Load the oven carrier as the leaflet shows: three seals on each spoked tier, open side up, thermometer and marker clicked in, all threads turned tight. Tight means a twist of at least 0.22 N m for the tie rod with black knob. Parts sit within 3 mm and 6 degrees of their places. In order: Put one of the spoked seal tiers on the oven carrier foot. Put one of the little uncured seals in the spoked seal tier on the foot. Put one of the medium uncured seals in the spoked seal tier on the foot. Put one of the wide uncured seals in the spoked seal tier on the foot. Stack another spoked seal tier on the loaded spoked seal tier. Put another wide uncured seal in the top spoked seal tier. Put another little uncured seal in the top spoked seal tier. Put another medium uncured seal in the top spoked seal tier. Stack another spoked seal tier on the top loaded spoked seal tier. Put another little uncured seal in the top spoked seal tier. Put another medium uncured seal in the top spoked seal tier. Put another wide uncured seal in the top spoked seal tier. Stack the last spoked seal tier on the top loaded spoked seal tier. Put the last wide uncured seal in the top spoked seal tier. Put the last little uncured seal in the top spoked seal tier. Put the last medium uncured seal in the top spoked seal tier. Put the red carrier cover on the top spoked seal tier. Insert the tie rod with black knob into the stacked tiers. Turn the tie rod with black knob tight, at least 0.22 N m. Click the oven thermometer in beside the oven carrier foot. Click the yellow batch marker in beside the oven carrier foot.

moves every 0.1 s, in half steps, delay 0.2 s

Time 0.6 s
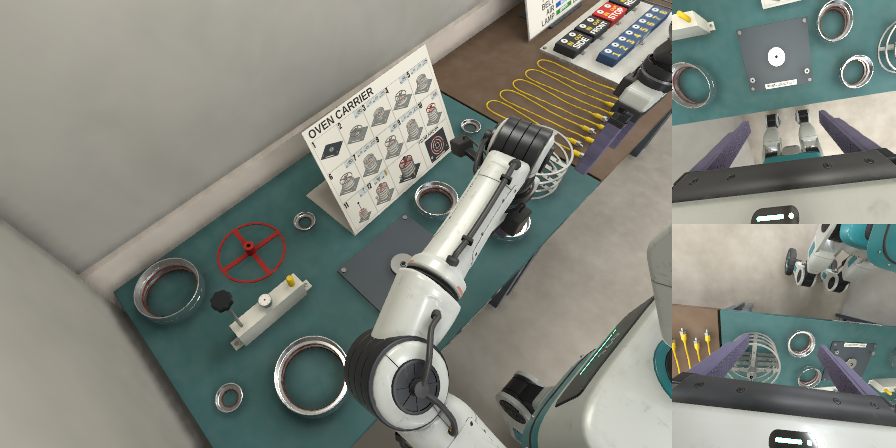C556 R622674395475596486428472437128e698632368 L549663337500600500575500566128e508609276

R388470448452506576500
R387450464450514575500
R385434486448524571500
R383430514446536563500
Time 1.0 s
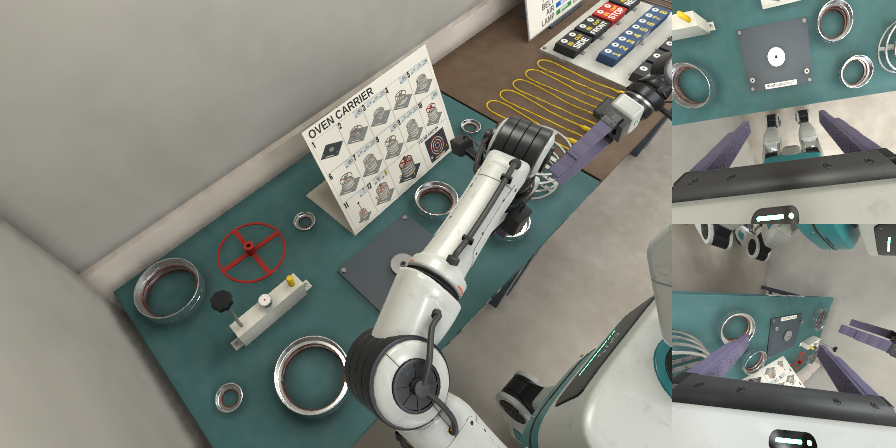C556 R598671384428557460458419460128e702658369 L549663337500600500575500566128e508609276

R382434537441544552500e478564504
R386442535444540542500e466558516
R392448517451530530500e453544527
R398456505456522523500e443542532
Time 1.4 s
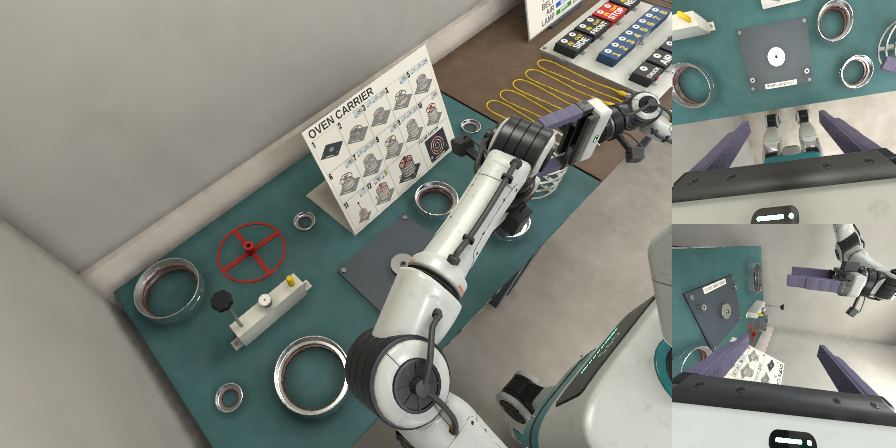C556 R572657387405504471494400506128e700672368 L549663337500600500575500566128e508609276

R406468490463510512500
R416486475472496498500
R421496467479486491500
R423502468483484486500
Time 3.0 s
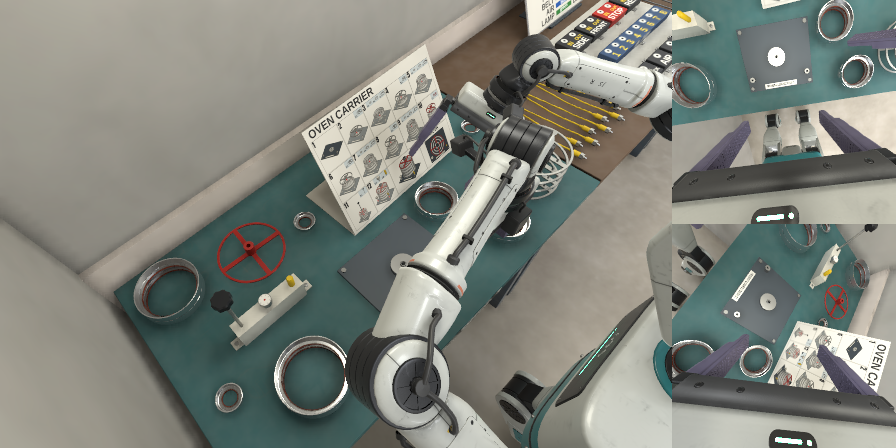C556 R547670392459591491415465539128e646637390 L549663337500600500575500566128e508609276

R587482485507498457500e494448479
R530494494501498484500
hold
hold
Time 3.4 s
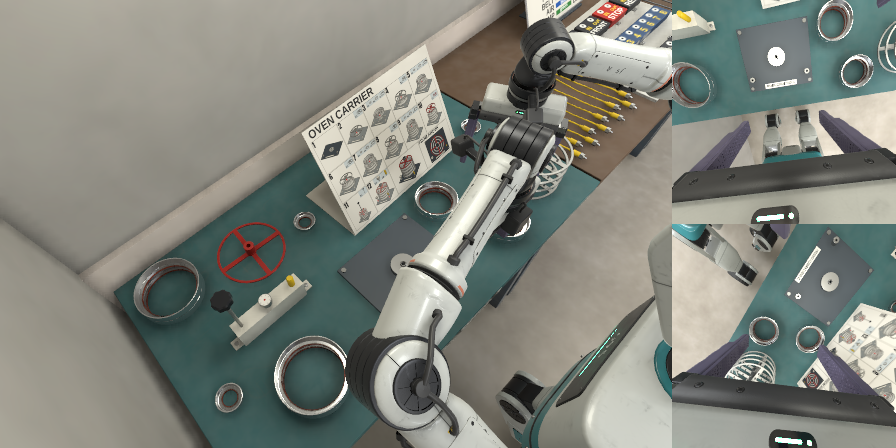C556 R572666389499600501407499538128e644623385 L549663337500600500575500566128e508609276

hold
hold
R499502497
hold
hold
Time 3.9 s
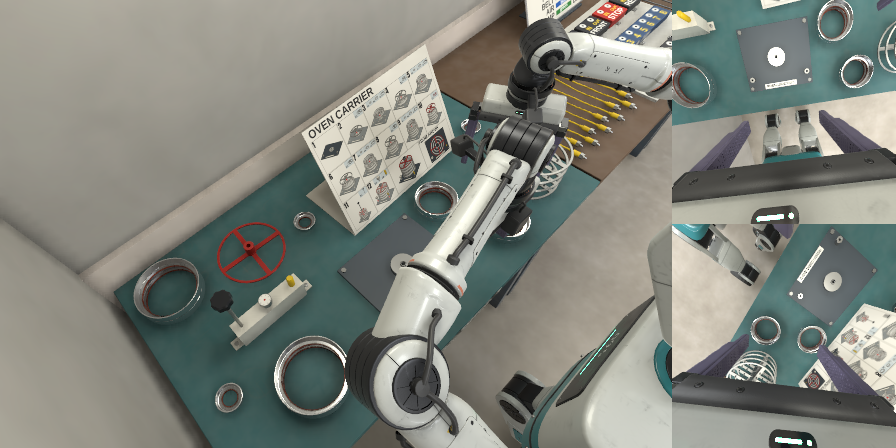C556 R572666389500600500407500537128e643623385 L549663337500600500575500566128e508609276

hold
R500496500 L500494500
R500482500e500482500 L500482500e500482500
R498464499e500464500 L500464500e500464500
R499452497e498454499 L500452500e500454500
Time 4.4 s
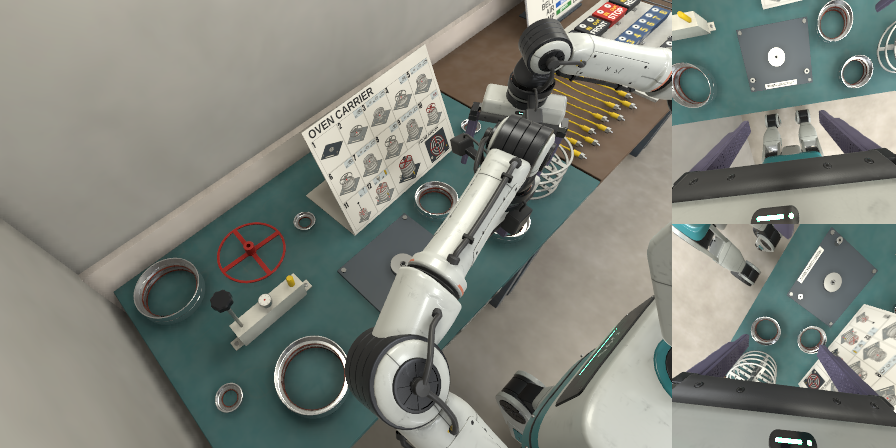C556 R572666389500600500407500537128e643623385 L549662337500600500575500566128e508609276

R500448500e498454499 L500448500e503454499
R500454500e498456499 L500454500e502456501
R500460500e500458500 L500460500e500458500
R500468500e503462502 L500468500e497462501
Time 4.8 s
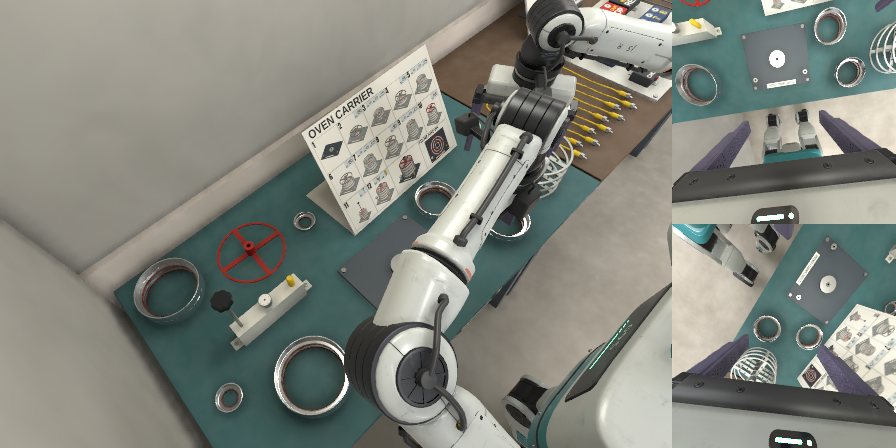C556 R572655389500600500407500537128e643614385 L549652337500600500575500566128e508600276

Re503476502 Le497476501
R502498501 L500498500
hold
L500498500
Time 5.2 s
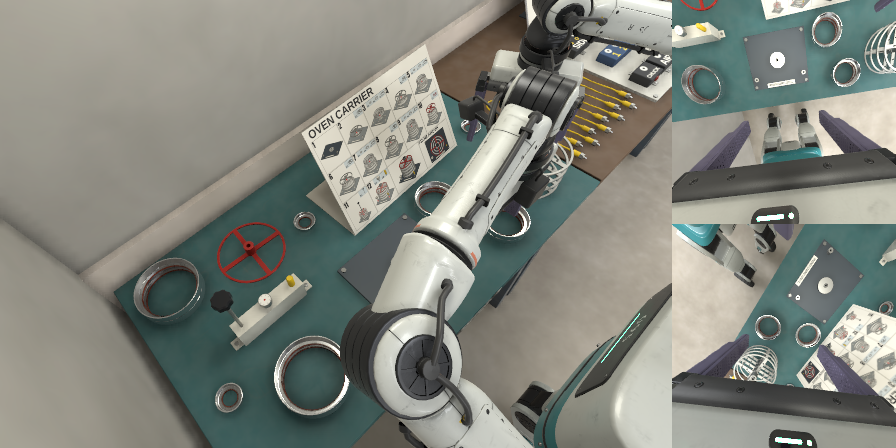C556 R572650388500600500407500537128e643606385 L549646337500600500575500566128e508592276

hold
hold
B500500493
B500500478
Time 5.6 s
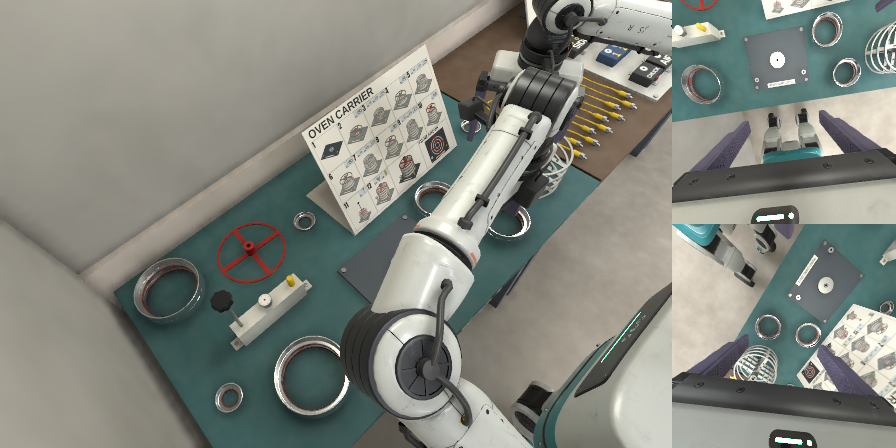C556 R572650389500600500407500537128e643606385 L549646337500600500575500566128e508592276

L502500501 B500500460
R503500502 L503500502 B500500446
L503500502 B500500438
R503500499 B500500438
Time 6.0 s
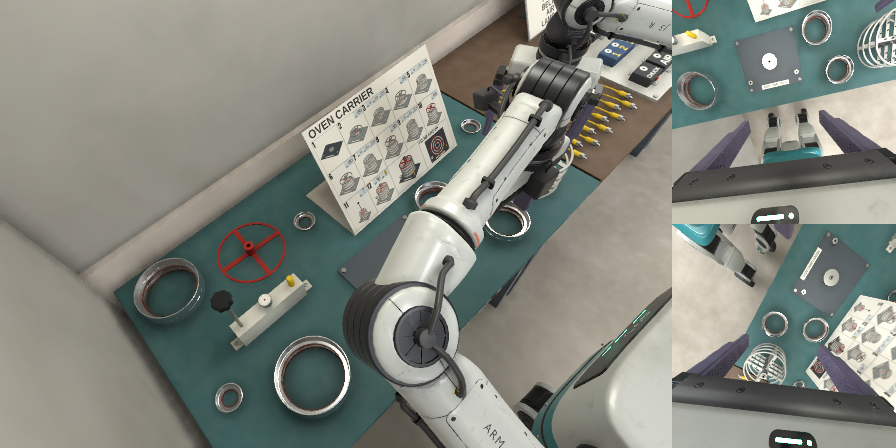C556 R582650391500600500411500545128e651606383 L555646342500600500581500559128e509592282

B500500443
B500500454
B500500469
R496500501 B501500488
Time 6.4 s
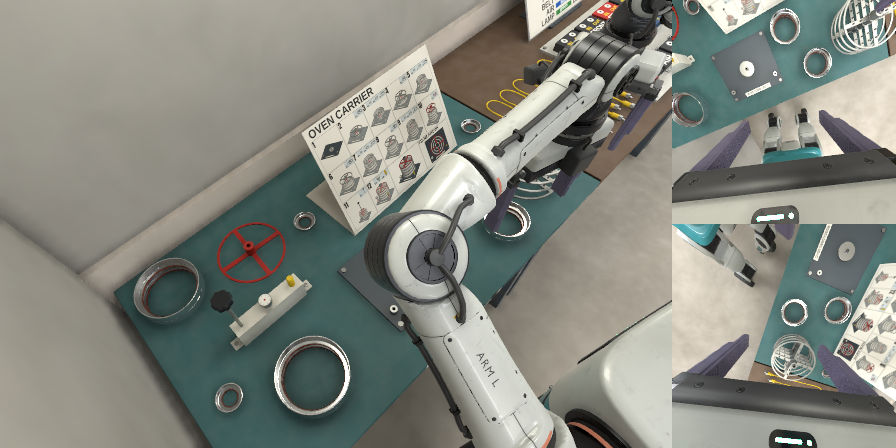C556 R606650394500600500420500560128e672606373 L571646350500600500590500544128e514592300

L496500499 B508500504
R496500501 B522500516
B537501525
R496504507 B548502533
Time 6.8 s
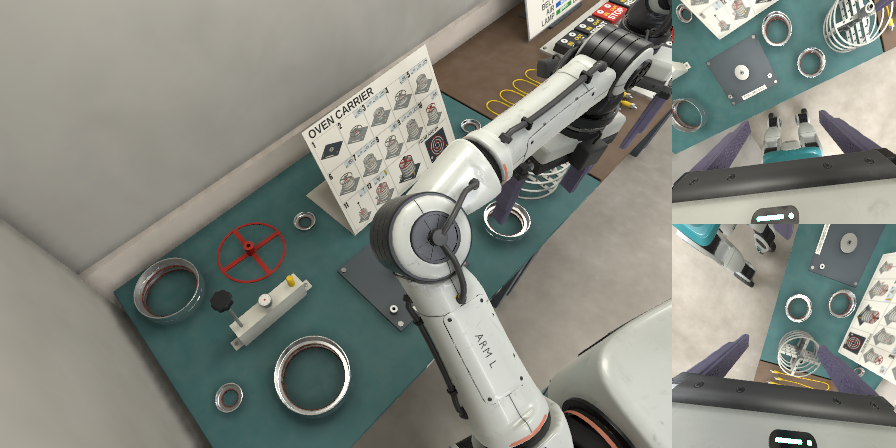C556 R608649396500600500422499562128e676606371 L572646352500600500591500541128e515592306

B555502538
L496500499 B557502539
B554502536
B547501531
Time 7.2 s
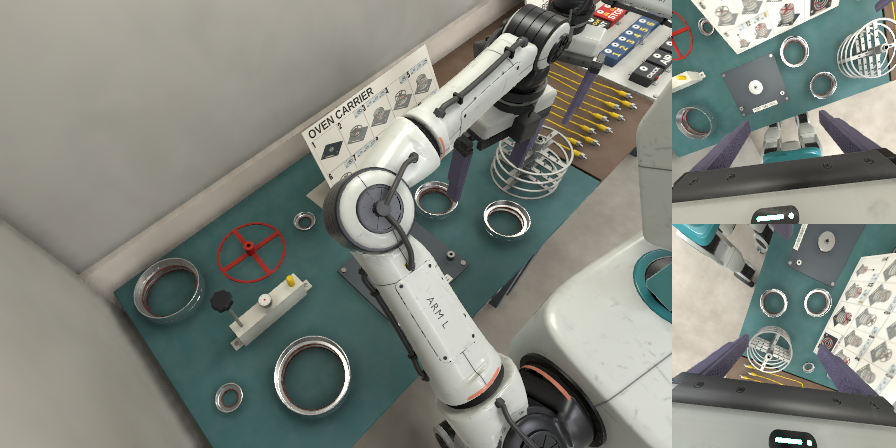C556 R585650415500600500416500554128e657606394 L553646368500600500586500551128e503592314

B535501524
L504498497 B520500515
hold
hold
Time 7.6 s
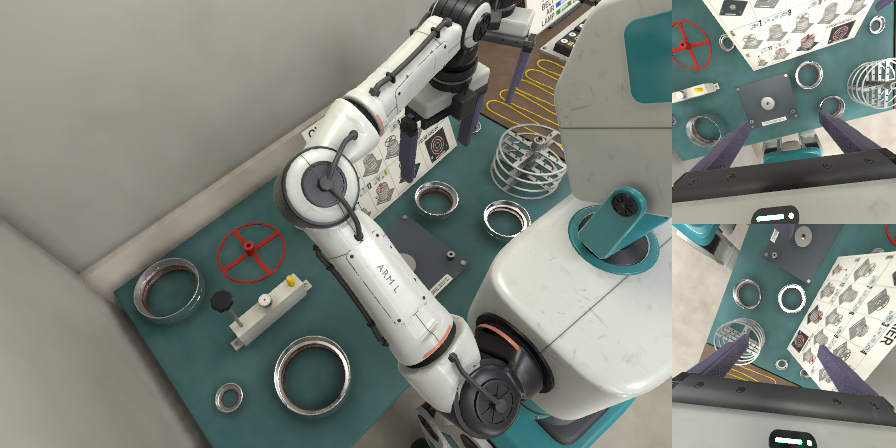C556 R563650429500600500411500546128e635606417 L535647380500600500582500558128e489593322

L505498498
R500500500
hold
hold
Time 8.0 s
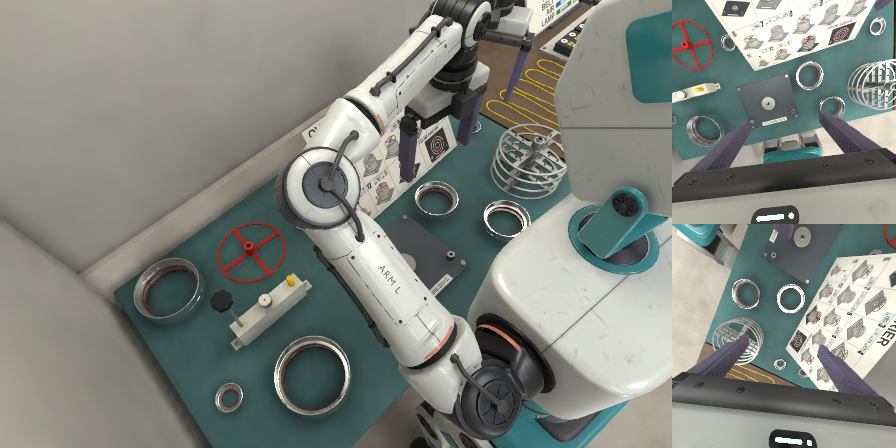C556 R563650428500600500411500546128e634606418 L536646379500600500581500558128e488592323

hold
hold
hold
R521512500497492501460e523502499 L486510479498500499460
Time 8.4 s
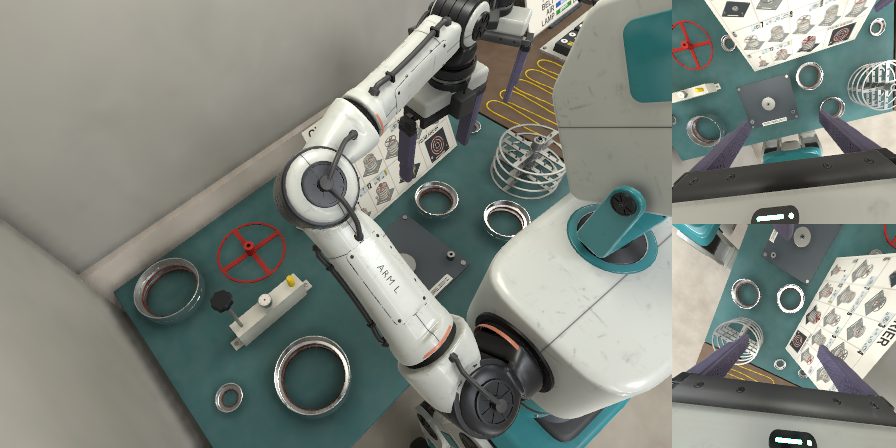C556 R563650429500600500411500546128e634606418 L536646379500600500581500558128e488592323

R543526500497484501460e551506498 L472522455496502498460
R561534501495478502460e568520500 L459530437496502498460
R569540503494472503500e572534500 L452536425496504495500
R575544504492468502460e572540497 L447540417494504494460
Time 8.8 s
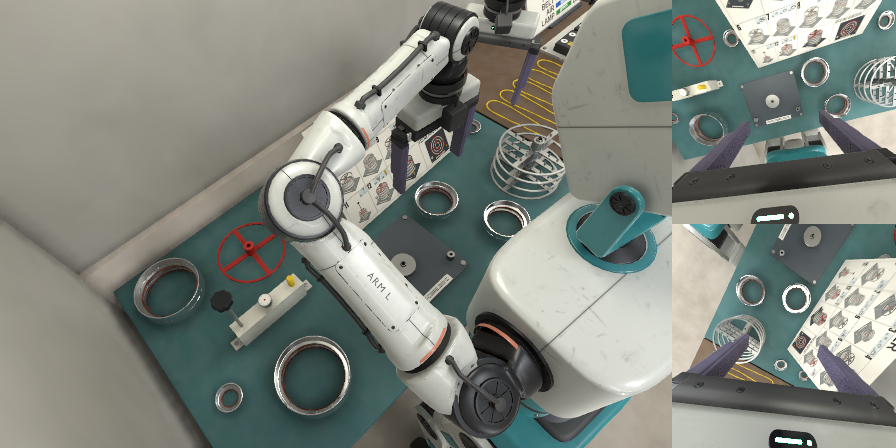C556 R569653429499600499408500538128e639607418 L532649373501600499582500557128e484594319

R574542505491468500460 L445540416491504495500
R572542504491468500474 L442540417490504497500
R571542504491468500500 L440540421490504497500
R572542502491468500500 L438542422491504495500
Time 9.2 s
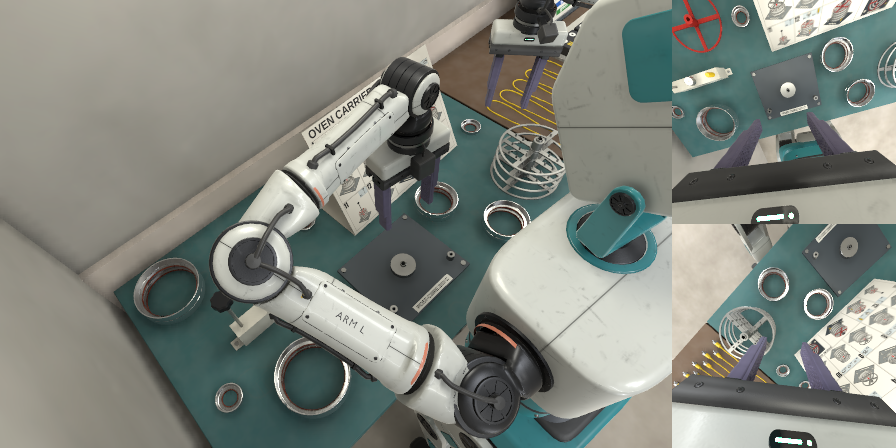C556 R585663430498600492401500516058e655615417 L520658355504600495583499555084e470600304

R572542504491468500500 L435542422491504495500e465542413
R572546504490466497500 L433542426490504497500
R571550504491468495500 L431540429490504497500
R557556503493472496500 L427542432491504495500
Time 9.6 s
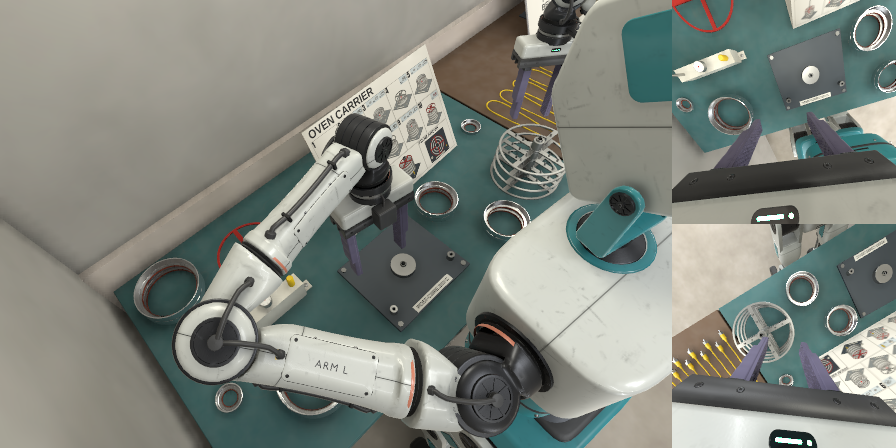C556 R601672431500599485400499491058e667623414 L506667338508599489585499553084e460610286

R542556502495478497500 L425542433490506497500
R524548501498488499500 L423542436492506498500
R511538501500496500500 L420542442492504498500
R502522501 L416542444490504497500
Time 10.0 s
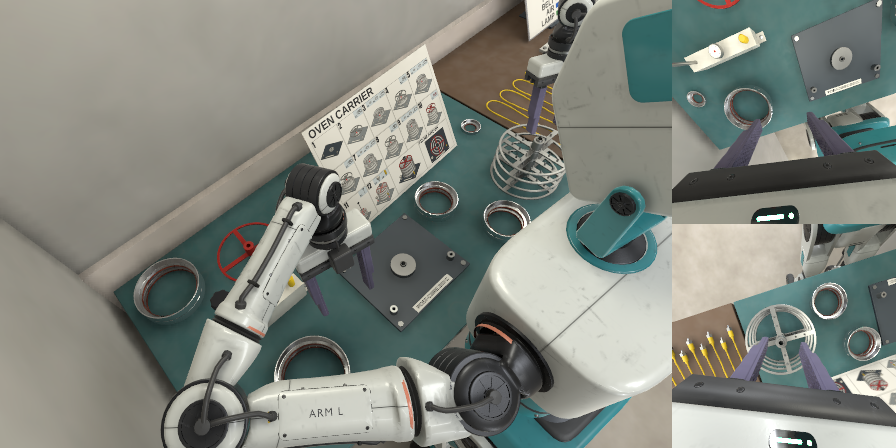C556 R612684431506598481404500472058e674629411 L490677324510598483587499549084e457622268

R500506500 L415542446490504497500
R500500500 L414542450492504498500
L412540453492504498500
L410540457492504498500
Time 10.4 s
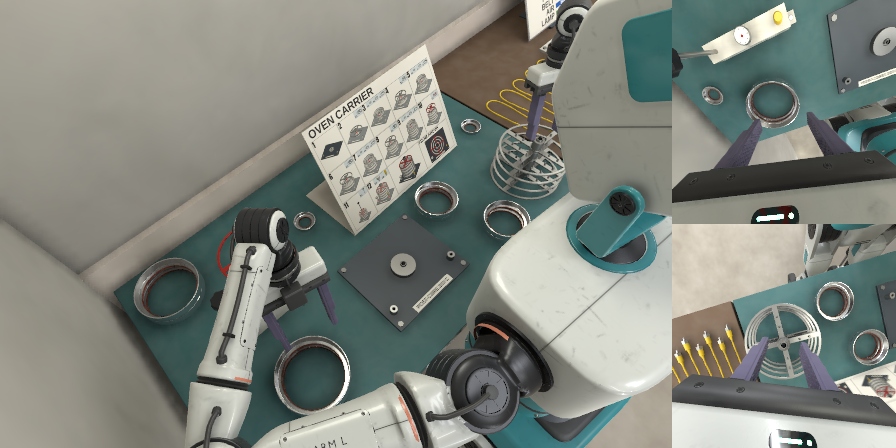C556 R613688431506598481404500471058e676631410 L473686311513596477588499547084e458631254

L408540460493504501500
L407542462493506501500e504500497
L406542464494506499500
L406544468494504499500
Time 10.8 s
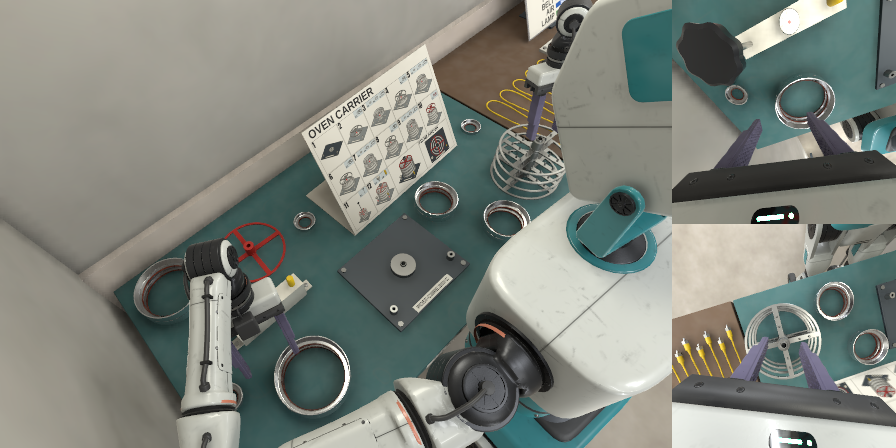C556 R613688431506598481404500471058e676631410 L453695301515595471590499544084e460635248

L411548471493504501500
L425552476495504502500
L440552482495502502500
L460548490
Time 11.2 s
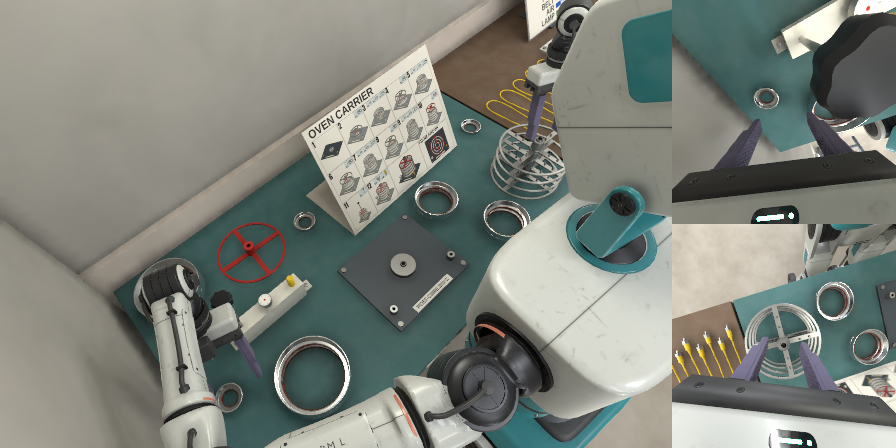C556 R613688431506598481404500471058e676631410 L434705294517593466591499542084e459635250

L480540499501502503500
L493524501
hold
hold
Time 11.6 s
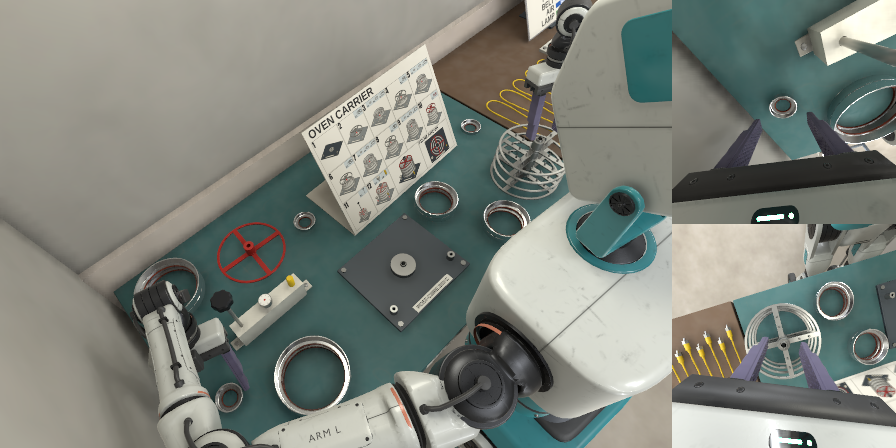C556 R613688431506598481404500471058e676631410 L428715291516592464591499541084e458637254

hold
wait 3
R502498501
hold
hold
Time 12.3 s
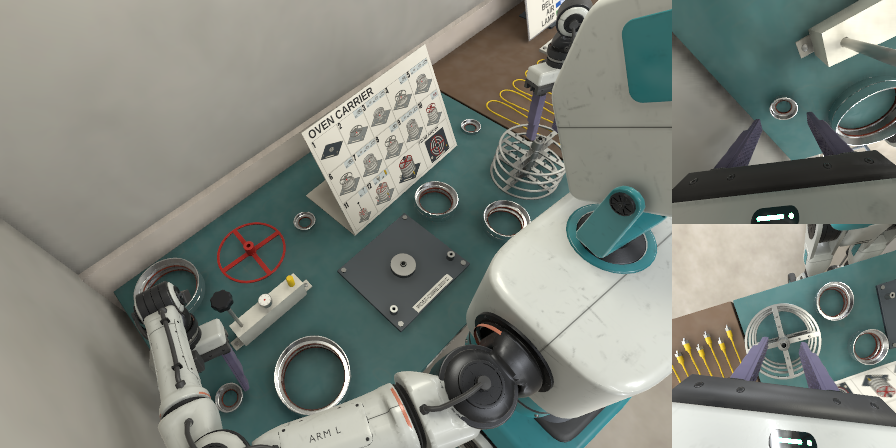C556 R613688431506598481404500471058e676631410 L427715292516592465591500541084e458637254

hold
R498514499
R498528499
R500534500
R500532500
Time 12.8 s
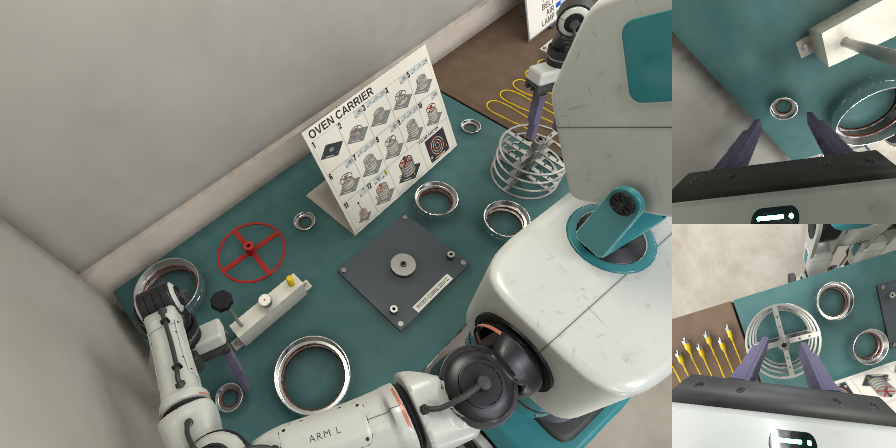C556 R613689431506598481404500471058e676631410 L427715292516592465591500541084e458637254

R498526499
R500518500e497496501
hold
R500502500500500500500
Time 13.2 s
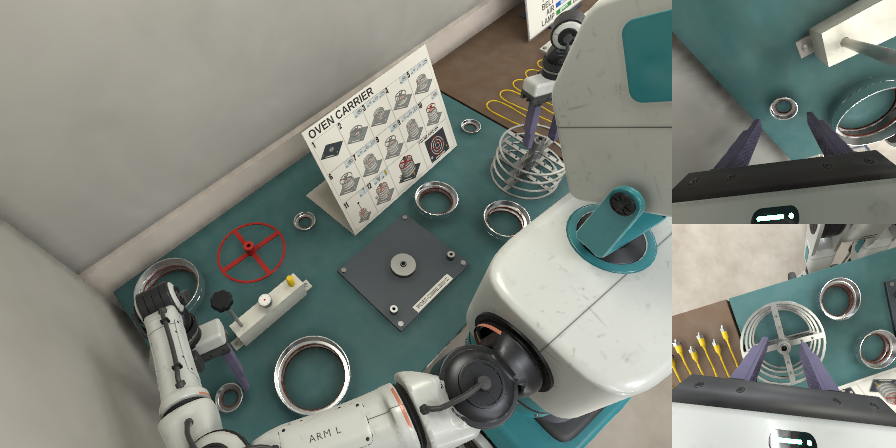C556 R613695431506598481404500471058e676633410 L427715292516592465591500541084e458637254

hold
hold
R500500500500500500460
R500500500500500500460
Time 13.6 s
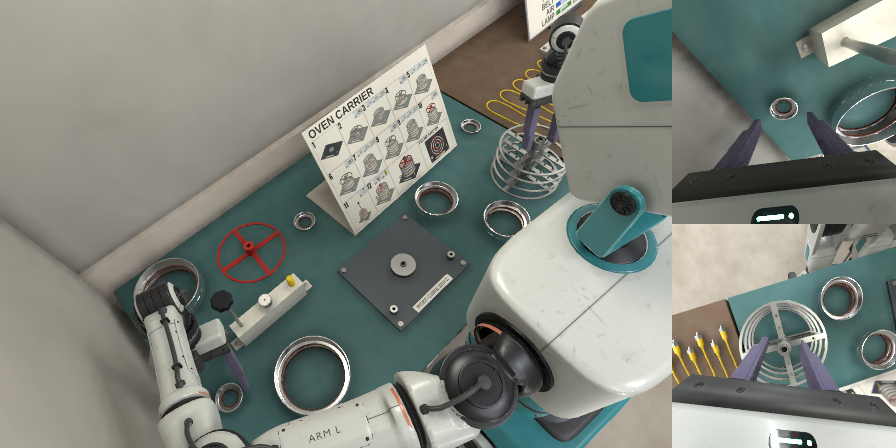C556 R613697431506598481404500471058e676632410 L427715292516592465591500541084e458637254

R500500500500500500460
R500500500500500500460
R500500500500500500476
hold
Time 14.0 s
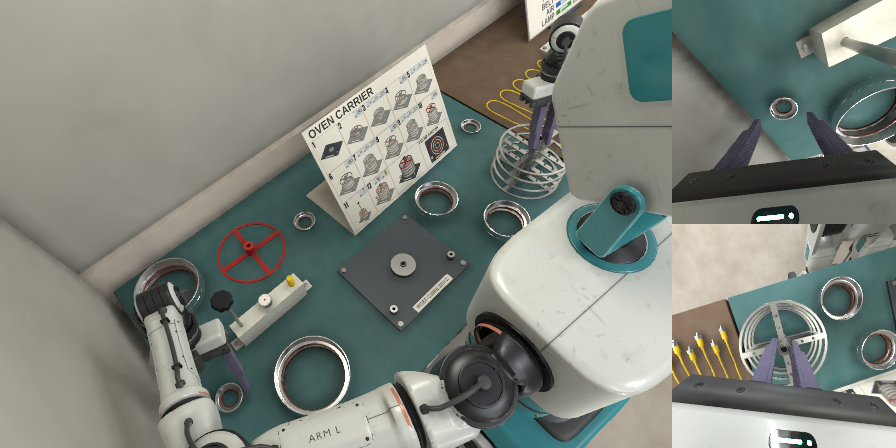C556 R613697431506598481404500471023e676632410 L427715292516592465591500541084e458637254

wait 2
R498496499
R493476496
R484456487
R459460467 L500500500
R432476448
R417492438
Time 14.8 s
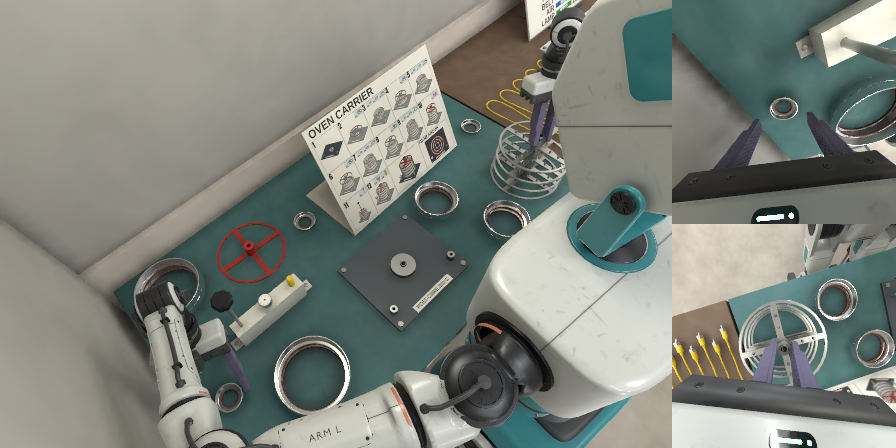C556 R611692430506598481404500472023e675631411 L428715292516592465591500541084e458637254

R413502433499498502500e439476529
R413508433
R415510434499498502500
R415512434
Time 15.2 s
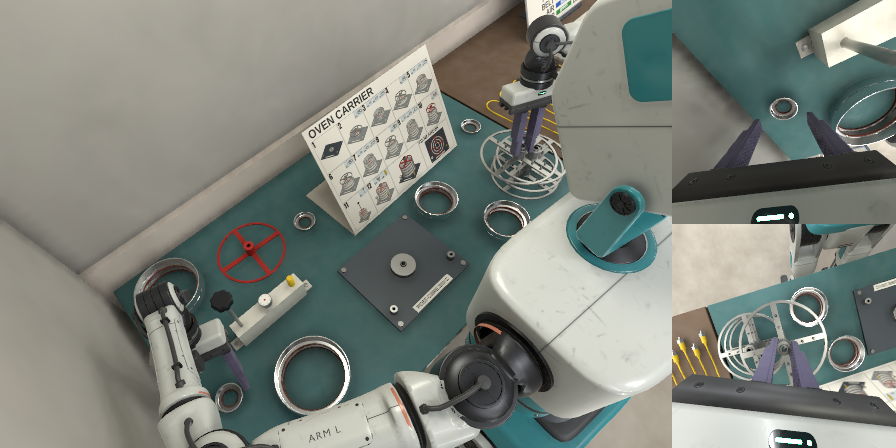C556 R595689417507598481404501471023e664627416 L427715292516592465591500541084e458637254

R412512435
R412512435e409488517
R412512435499498502500e403490512
R412512435e404490506
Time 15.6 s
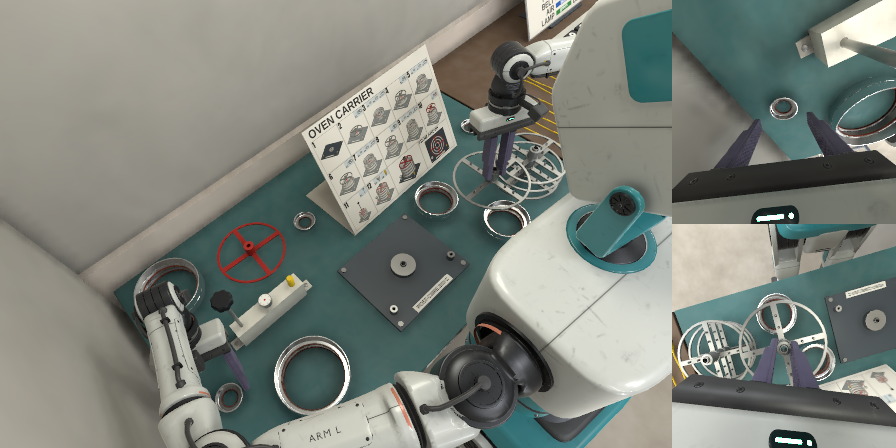C556 R576692403507598482405501470023e646624422 L428715292516592465591500541084e458637254

R412512435e399496498
R414512436499498502500e398500491
R414512436e402498484
R414514436e399502476
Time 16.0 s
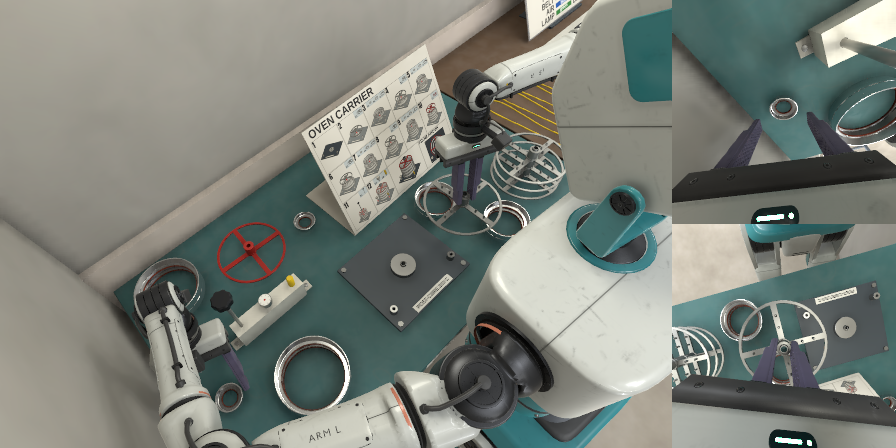C556 R557695389507598481405501469023e624622423 L427715292515592465591500541084e458637254

R414516436e402508471
R416520437e406510464
R420528442499498502500e414516461
R438540456e434524467
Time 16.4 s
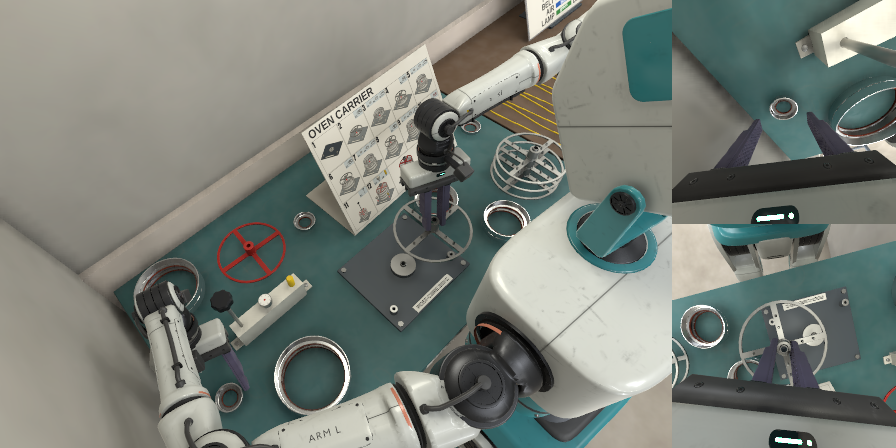C556 R539698374507598481405501468023e601623418 L427715292515592465591500541084e458637254

R459550471e456526477
R480548487501500503500
R494538499
R501522503
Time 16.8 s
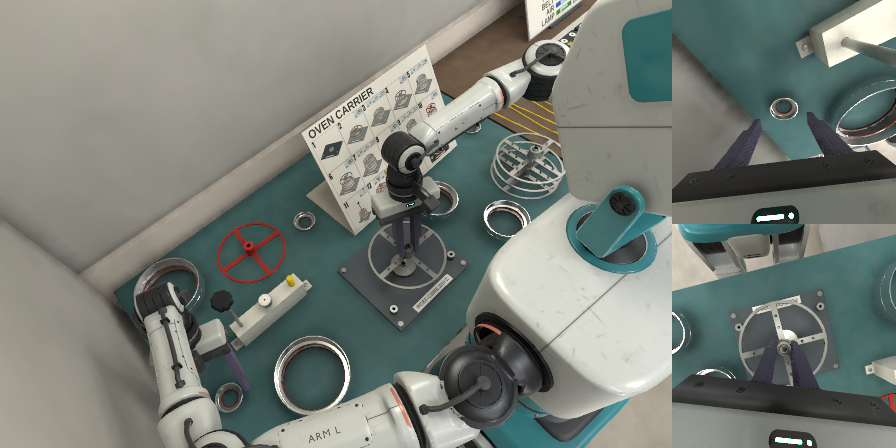C556 R525706364508598481406501467023e586627411 L427715292516592465591500541084e458637254

hold
hold
R500498500
hold
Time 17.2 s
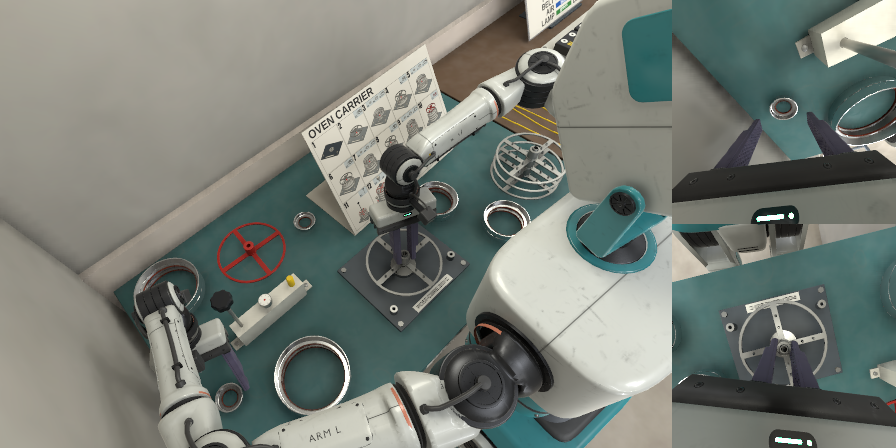C556 R524712364507598481406500467023e585630411 L427715292516592465591500541084e458637254

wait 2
R500504500 L503512499
R498508499 L504526500
R498512499 L504530500
R500514500 L502528501
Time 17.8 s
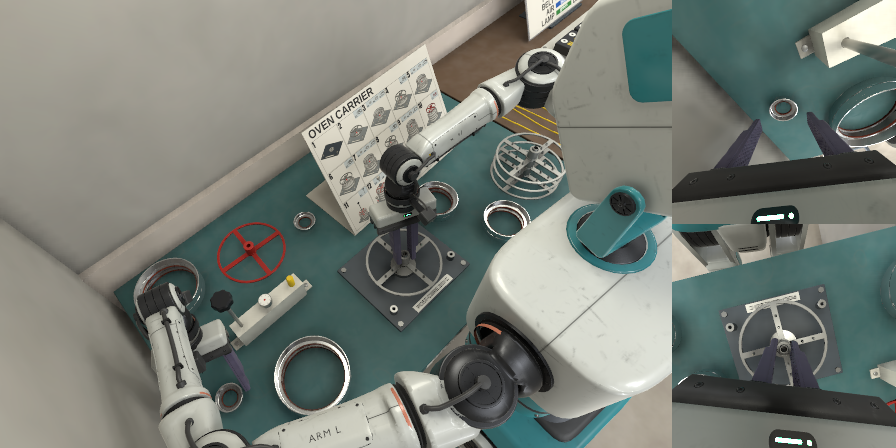C556 R524712363507598481406500467023e585630411 L428717291516592464591500541084e458637254

R500512500 L502524501
R500510500 L500518500
hold
L500502500500500500500
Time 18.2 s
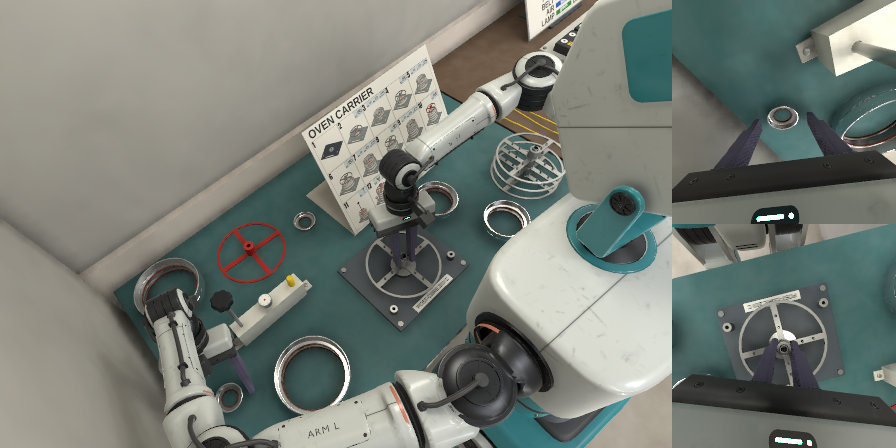C556 R524715363507598481406500467023e585632410 L428723292516592464591500541084e457639256

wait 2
R500502500500500500540 L499500502500500500460
R500502500500500500540 L499500502500500500460
R500502500500500500540 L500500500500500500460
R500502500500500500540
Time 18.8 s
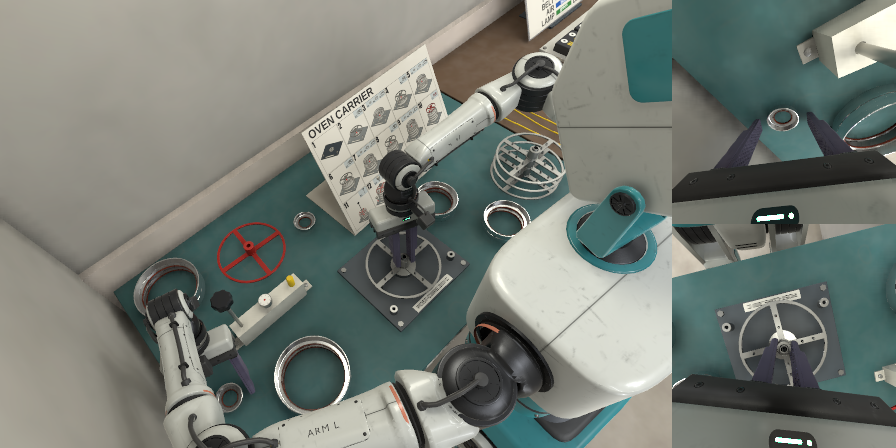C556 R524715363507598481406500467023e584632410 L428723292516592464591500541084e457639256

R500500500499500502540
R500500500499500502540 L500500500500500500460
R500500500500500500540 L500500500500500500490
R500500500500500500540 L500500500500500500490
